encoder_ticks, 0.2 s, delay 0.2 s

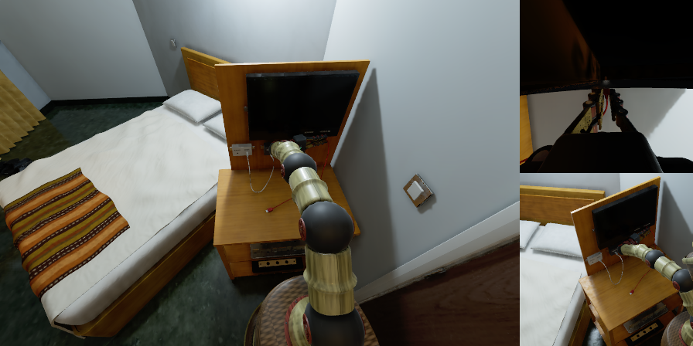R joints 11 48 45 36 -98 80 39, 765 -416 1056, 3 -100 0, 0 0 100, 11. Torso joints 252. Base. Camera 51 167 1741, 63 -19 -75, -29 -96 0
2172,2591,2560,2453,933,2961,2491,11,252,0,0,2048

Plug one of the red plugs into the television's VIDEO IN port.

2170,2600,2550,2445,947,2973,2480,0,252,0,0,2048
